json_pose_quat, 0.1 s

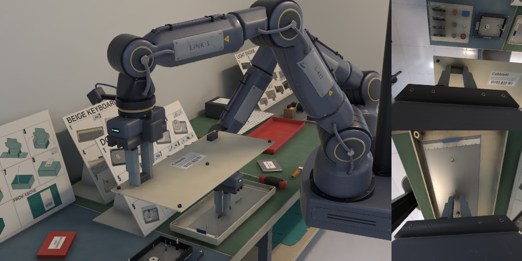R 389 122 36, 0 0 -100, 98 -20 0, 14. L 377 608 360, -1 -1 -100, -20 -98 1, 27. Base. Camera -45 1360 754, 36 -87 -34, -93 -37 -2
{"right": {"position": [0.389, 0.122, 0.036], "rotation": [0.000, 0.773, 0.634, 0.001], "gripper": 0.014}, "left": {"position": [0.377, 0.608, 0.360], "rotation": [0.004, 0.995, -0.099, -0.004], "gripper": 0.027}, "base": [0.000, 0.000, 0.000]}

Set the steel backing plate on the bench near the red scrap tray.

{"right": {"position": [0.390, 0.122, 0.032], "rotation": [-0.001, 0.773, 0.634, 0.000]}, "left": {"position": [0.376, 0.608, 0.360], "rotation": [0.007, 0.995, -0.099, -0.006], "gripper": 0.001}}
